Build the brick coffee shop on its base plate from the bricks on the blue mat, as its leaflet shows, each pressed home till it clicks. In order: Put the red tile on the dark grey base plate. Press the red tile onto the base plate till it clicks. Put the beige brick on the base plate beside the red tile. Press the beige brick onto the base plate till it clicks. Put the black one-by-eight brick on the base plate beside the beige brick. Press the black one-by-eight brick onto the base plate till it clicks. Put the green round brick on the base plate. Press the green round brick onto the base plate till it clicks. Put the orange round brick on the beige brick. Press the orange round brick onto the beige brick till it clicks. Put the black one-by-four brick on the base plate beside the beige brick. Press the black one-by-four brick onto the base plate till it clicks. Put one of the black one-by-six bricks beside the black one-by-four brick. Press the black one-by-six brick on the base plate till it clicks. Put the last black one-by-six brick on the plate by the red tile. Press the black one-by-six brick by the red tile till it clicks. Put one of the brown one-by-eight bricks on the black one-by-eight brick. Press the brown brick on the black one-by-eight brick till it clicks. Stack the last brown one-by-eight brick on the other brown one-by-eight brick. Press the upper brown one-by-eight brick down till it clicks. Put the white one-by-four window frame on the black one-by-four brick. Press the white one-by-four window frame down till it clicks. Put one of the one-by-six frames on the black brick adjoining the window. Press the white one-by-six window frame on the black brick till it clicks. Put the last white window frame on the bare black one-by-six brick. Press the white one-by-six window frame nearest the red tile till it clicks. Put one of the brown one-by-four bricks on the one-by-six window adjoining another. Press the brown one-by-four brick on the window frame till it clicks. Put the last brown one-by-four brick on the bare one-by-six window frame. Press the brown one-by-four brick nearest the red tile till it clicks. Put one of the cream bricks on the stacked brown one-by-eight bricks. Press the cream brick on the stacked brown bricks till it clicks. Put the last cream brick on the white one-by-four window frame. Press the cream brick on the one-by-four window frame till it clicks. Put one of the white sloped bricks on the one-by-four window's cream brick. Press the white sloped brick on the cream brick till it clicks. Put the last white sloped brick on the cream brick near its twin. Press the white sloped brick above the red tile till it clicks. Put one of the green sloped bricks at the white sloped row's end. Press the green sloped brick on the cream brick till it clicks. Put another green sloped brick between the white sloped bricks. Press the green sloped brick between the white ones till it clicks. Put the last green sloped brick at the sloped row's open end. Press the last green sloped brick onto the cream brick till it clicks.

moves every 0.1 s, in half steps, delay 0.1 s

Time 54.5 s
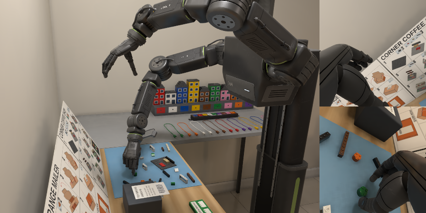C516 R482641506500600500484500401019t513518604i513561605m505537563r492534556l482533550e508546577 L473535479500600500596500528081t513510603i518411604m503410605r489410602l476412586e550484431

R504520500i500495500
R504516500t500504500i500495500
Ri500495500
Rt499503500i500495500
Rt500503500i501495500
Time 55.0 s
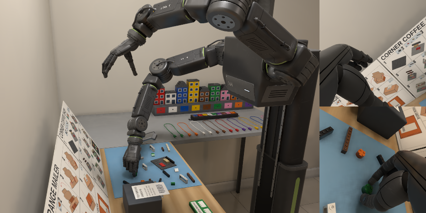C516 R482644506500600500484500401009t513524604i513554605m505537563r492534556l482533550e509548576 L473535479500600500596500528081t513510603i518411604m503410605r489410602l476412586e550484431

Rt500503500i501495500
Rt500504500
R504500498t500503499i500496498m500500499
Rt501507498i501492497m500500497r500500498l500500498
Rt501508497i501491496
Rt501509497i501491497m500500497r500500497l501500498
Rm500500497l501500498
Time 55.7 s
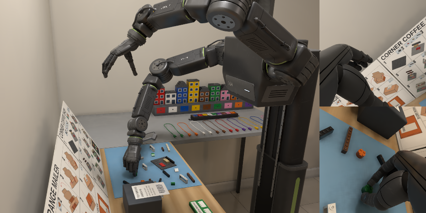C516 R482644506500600500484500401005t513526604i513550605m505537560r492534554l482533549e509549576 L473535479500600500596500528081t513510603i518411604m503410605r489410602l476412586e550484431

Rt501509498i501492498r500500498
Rm500500497r500500498l500500498
hold
Rm500500497r500500498l500500498
Re508516508
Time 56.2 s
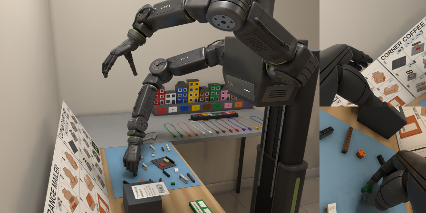C516 R482644506500600500484500401005t513526604i513550605m505537557r492534551l482533546e509549576 L473535479500600500596500528081t513510603i518411604m503410605r489410602l476412586e550484431

Rm500500498r500500498l500501498e516530517
Re524544525
Rm500501498r500501498e531552526
Re534556525
Re537558521
